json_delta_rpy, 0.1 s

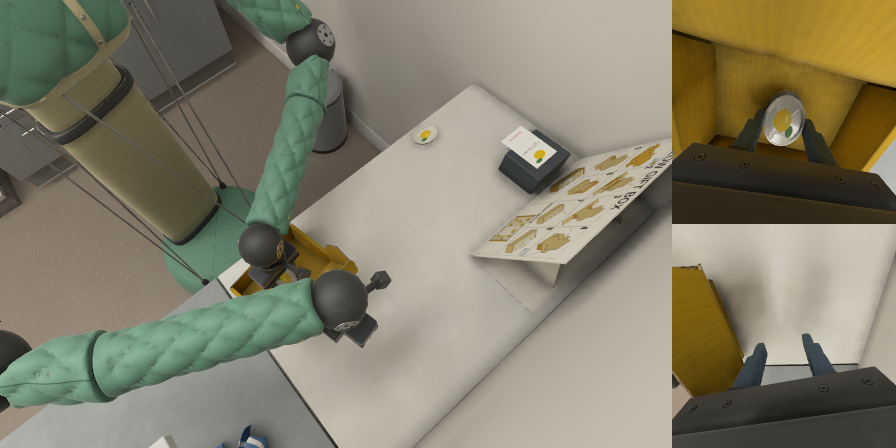R 830 -86 175, 0 0 -100, 100 -5 0, 50. L 607 -64 40, 0 0 -100, -8 -100 0, 52. Base. Camera 961 -180 967, -32 30 -90, 81 58 -10

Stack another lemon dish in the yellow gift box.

{"right": {"position": {"x": -0.2, "y": 0.3, "z": 0.2}}, "left": {"position": {"x": -0.3, "y": -0.2, "z": 0.1}, "rotation": {"roll": 0.1, "pitch": 0.1, "yaw": 0.0}, "grip": 0.63}}
